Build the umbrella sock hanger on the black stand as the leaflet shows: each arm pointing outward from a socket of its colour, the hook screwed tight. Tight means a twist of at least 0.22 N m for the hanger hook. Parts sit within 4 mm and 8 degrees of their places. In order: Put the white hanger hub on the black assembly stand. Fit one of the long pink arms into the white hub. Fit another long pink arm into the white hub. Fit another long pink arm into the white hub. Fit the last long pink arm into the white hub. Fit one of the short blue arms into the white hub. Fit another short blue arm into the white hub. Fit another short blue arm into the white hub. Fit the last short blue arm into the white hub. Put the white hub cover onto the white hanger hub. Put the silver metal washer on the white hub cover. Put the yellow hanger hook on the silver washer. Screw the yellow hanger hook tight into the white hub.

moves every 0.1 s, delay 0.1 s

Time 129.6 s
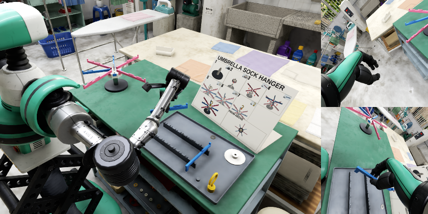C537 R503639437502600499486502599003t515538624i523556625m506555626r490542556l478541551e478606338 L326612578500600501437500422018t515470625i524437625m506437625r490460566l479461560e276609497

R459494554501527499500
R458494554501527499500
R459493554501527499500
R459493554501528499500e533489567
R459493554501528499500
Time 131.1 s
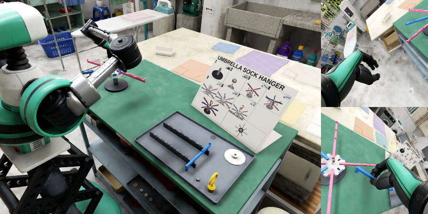C537 R441631516502600491596500529003t515538624i523556625m506555626r490543556l478542551e465581442 L326613578500600501437500422018t515470625i524437625m506437625r490460566l479461560e276609497

R485526521501510500500e475518525
R494529508501504501500e494526514
R498523502501501501500
R500513500
hold
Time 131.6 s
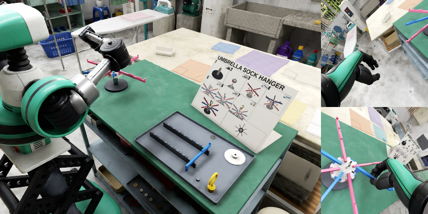C537 R437642521501600492598500519003t515538624i523556625m506555626r490543556l478542551e458589449 L326612578500600501437500422018t515470625i524437625m506437625r490460566l479461560e276609497

hold
hold
hold
hold
Rt500515494
R500500500
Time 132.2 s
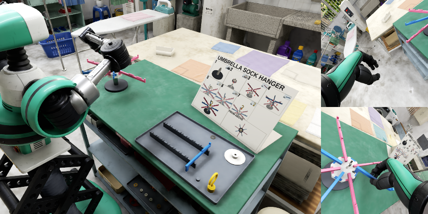C537 R437643522501600492598500520003t515538624i523556625m506556626r490543556l478542551e459589449 L326612578500600500437500422018t515470625i524437625m506437625r490460566l479461560e276609497

R500504501
R501508501
R501508501
R500505500
R500503500
